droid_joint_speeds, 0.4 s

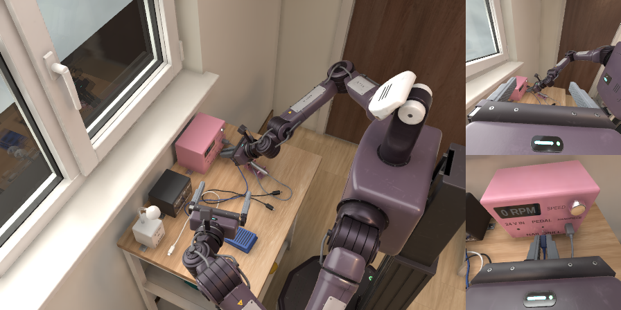R joints 71 47 -99 108 -18 -58 -68, 597 -140 55, 81 -1 -59, -1 -100 0, 12. L joints 3 61 35 118 -69 51 -117, 405 232 400, 20 -97 -11, -98 -20 -2, 110. Torso joints 651. Base. Camera 107 792 1309, 28 -57 -77, -90 -43 -1

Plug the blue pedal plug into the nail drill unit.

[-0.11, -0.11, 0.51, -0.19, -0.94, 0.26, 0.41, 1.00, 0.00, 0.00, 0.00, 0.00, 0.00, 0.00, 0.00, 0.00, 0.000, 0.000, 0.000, 0.000]
